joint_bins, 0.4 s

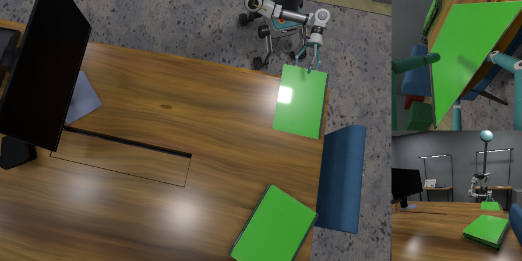R joints 25 29 -59 107 -42 -87 -92, 642 -210 18, 85 -44 -30, -26 14 -96, 65, tips 0 -39 199, 34 20 200, -33 20 200. Torso joints 258. Base. Camera 1150 -947 1418, -24 7 -97, 24 97 1

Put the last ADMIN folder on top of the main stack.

128 128 128 128 128 128 128 68 128 153 124 128 128 128 128 128 128 128 128 128 128
